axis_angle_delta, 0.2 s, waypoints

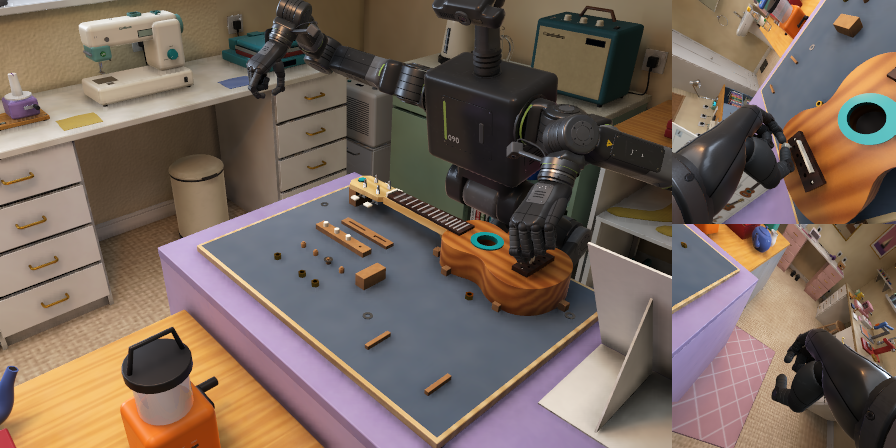R 424 -386 181, 0 0 -100, 100 0 0, 10, tips 18 29 107, 18 65 107, 6 44 74, -10 40 66, -22 39 59. L 434 420 97, 1 24 -97, -100 0 -1, 1, tips 18 -34 106, 19 -56 108, 7 -45 65, -10 -42 58, -21 -41 53. Base. Camera 1245 870 686, -55 -66 -51, -77 64 -1

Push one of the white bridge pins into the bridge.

right position: 0.0 0.0 0.0; gripper: 1.1; thumb: 0.0 0.0 -0.1; index: 0.0 0.0 0.0; middle: 0.0 0.0 0.0; ring: 0.0 0.0 0.0; little: 0.0 0.0 -0.1
left position: 0.0 -0.2 -0.5; rotation: -0.47 0.88 0.00 1.5; gripper: 0.0; thumb: 0.0 -0.2 -0.1; index: 0.1 0.5 -0.3; middle: 0.0 0.0 0.0; ring: 0.0 0.1 0.0; little: 0.1 0.0 0.0
base: 0.0 0.0 0.0
